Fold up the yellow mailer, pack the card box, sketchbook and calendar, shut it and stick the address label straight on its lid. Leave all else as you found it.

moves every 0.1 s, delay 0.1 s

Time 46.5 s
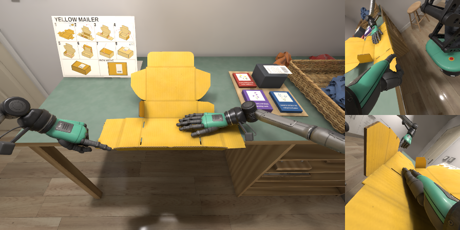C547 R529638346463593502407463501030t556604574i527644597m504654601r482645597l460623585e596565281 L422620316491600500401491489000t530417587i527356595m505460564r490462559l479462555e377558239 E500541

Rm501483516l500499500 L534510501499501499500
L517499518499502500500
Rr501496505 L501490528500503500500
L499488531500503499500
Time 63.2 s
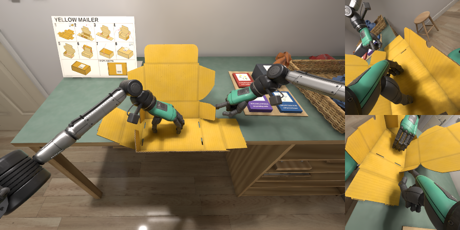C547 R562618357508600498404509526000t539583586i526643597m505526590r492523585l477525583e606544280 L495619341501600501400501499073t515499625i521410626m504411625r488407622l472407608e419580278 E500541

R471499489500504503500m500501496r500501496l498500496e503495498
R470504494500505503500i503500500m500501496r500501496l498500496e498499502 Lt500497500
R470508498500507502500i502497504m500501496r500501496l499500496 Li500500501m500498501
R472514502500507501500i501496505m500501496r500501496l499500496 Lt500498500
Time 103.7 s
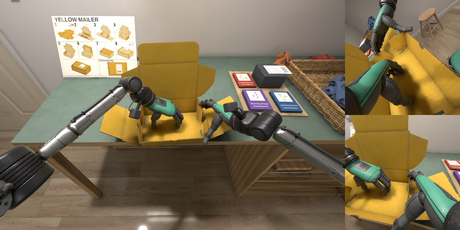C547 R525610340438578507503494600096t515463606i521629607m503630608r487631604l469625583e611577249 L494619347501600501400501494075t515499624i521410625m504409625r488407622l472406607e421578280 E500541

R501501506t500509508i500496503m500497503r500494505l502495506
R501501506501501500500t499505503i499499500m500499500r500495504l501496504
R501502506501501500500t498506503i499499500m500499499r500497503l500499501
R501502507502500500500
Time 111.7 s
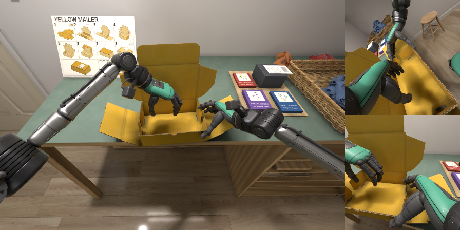C548 R527609342438578509505492600096t515484621i523608623m503613622r487606622l472603603e612575249 L492598347501600501400501492062t515492625i521416625m504415625r488415622l473413610e419572283 E500541

R499501500 L456477498499500494500t500498500
L450485496500500494500t500495500i500503500
L448489495500500494500t500500499i500501500
L448490495500500493500t500497500i500502500m500502500
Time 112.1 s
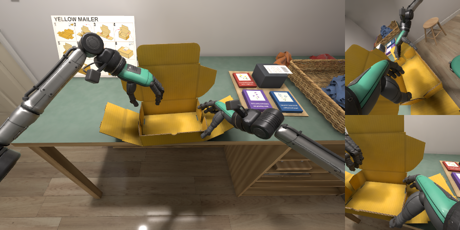C548 R527609342438578509505492600096t515484621i523608623m503613622r487606622l472603603e612575249 L478587346507600501401507491057t515490625i521418625m504418625r488417622l472415610e407569279 E500541

L448494497501500492500t500501500i500499500m500501500
L447499499503499491500
L447506500506498490500t500501500m500499500
L448512500508498490500
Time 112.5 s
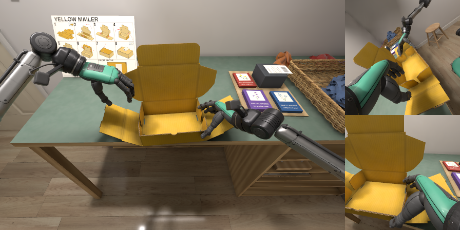C548 R527609342438578509505492600096t515484621i523608623m503613622r487606622l472603603e612575249 L453584345521598505403521491054t515488625i521419625m504419625r488417622l472415610e395568268 E500541

L448516501508498489500
L450518502508498488500
L459526501506498486500
L470536500504499485500
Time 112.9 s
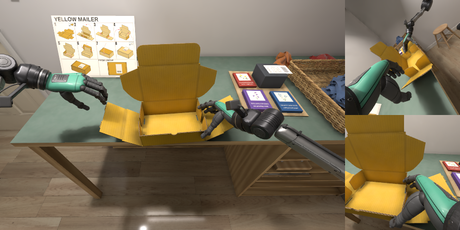C548 R527609342438578509505492600096t515484621i523608623m503613622r487606622l472603603e612575249 L431590345537591518408539491055t515488625i521418625m504418625r488417622l472415610e390571257 E500541

L489543501502499487500
L505543501501500491500
L508528501501500496500
L504510500500500499500
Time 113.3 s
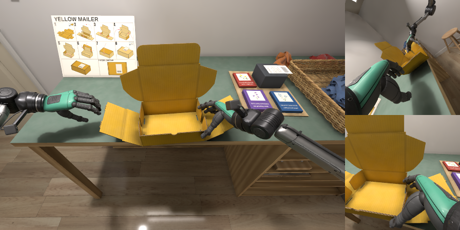C548 R527609342438578509505492600096t515484621i523608623m503613622r487606622l472603603e612575249 L426606346554581523418557492055t515489625i521418625m504418625r488417622l472415610e395578255 E500541

hold
hold
L510501502
L521501503e502502498
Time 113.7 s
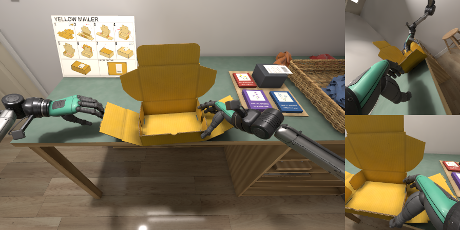C548 R527609342438578509505492600096t515484621i523609623m503613622r487606622l472603603e612575249 L426608346555580523419558492055t515489625i521418625m504418625r488417622l472415610e396579255 E500541

L524495503
L520487502
L519484501
L519484501
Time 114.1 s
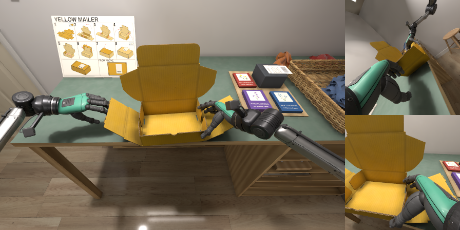C548 R527609342438578509505492600096t515484621i523609623m503613622r487606622l472603603e612576249 L434607347555581522418557492055t515489625i521418625m504418625r488417622l472415610e396580255 E500541

L520485502500499501500
L521486502500499502500
L522487502500500503500
L523488503500500503500
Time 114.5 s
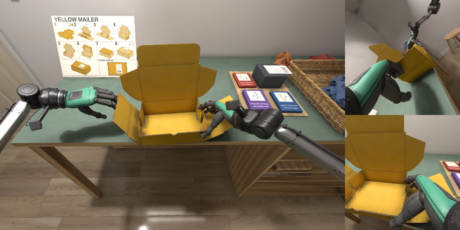C548 R527609342438578509505492600096t515484621i523609623m503613622r487606622l472603603e612576249 L444600348553582523417556491055t515489625i521418625m504418625r488417622l472415610e396580255 E500541

L524489503500500502500
L522491502500500502500
L514495501
L505498500
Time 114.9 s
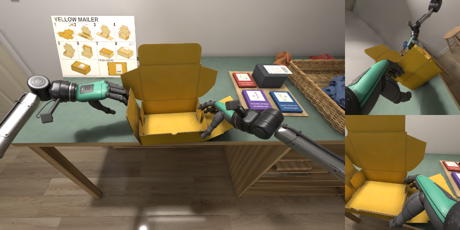C548 R527609342438578509505492600096t515484621i523609623m503613622r487606622l472603603e612575249 L453595349549584522415552491055t515489625i521418625m504419625r488417622l472415610e398580258 E500541

hold
hold
R500502502t500502500 L502499501500500501500
R500504503499500501500t500507502i498498500m501495501 L505499501
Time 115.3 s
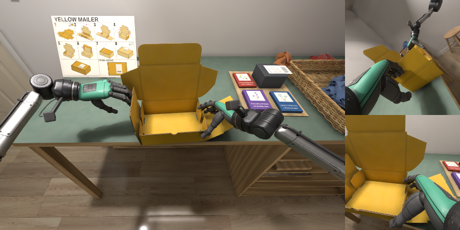C548 R527609342438578509505492600096t515484621i523609623m503613622r487606622l472603603e612575249 L455595349549584522415552491055t515489625i521418625m504419625r488417622l472415610e398580258 E500541

R500505503t500513504i498495502m501494502 L506499501
R500506503498501500500t500516504i498493502m501493502 L506499501
R500506504 L506499501500500501500
R500507504t500513503i498494502m501492503r500497500l500499501 L507499501500500502500
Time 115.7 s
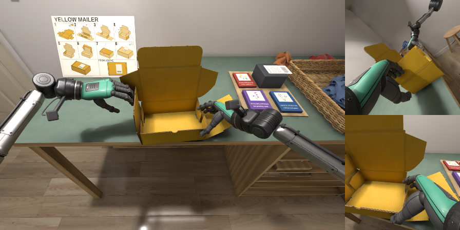C547 R527610344438578509505493600096t515493624i523604624m503610623r487606622l472603603e611576249 L457594349548585522414551491055t515489625i521418625m504419625r488417622l472415610e398580259 E500541

Rt500514503i498491503m501486503r500494500l500497502 L511499501500500504500m500498501
Rt500508502i498493502m501488502r500490500l500493503 L516499502499500506500
Rt499504501i498497500m501491501 L518500502499501508500e501493510
Rt499500500i498502499m501496500 L519502502499501510500
